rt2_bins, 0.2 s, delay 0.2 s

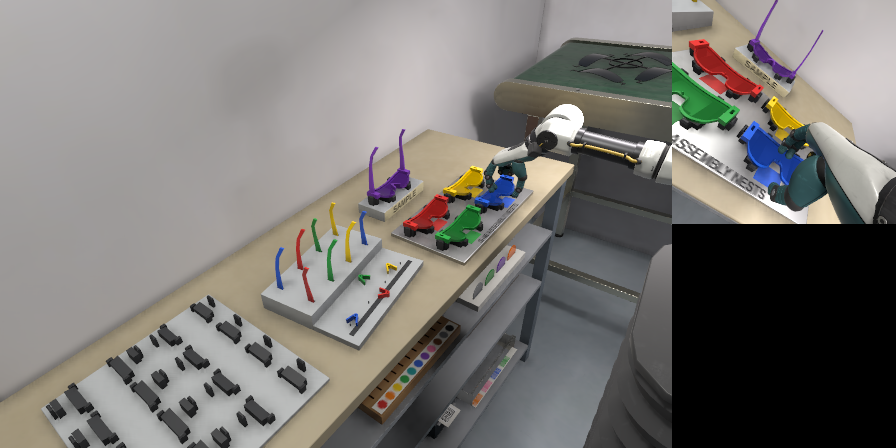R 478 -511 46, 0 0 -100, 100 -9 0, 43, tips 15 18 124, 23 76 126, 6 76 125, -10 40 66, -22 39 59. Base. Camera 182 566 697, 51 -65 -56, -82 -57 -9

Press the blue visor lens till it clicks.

0 128 128 120 128 128 126 139 128 128 128 128 128 128 128 128 128 128 128 128 128 128 128 128 128 128
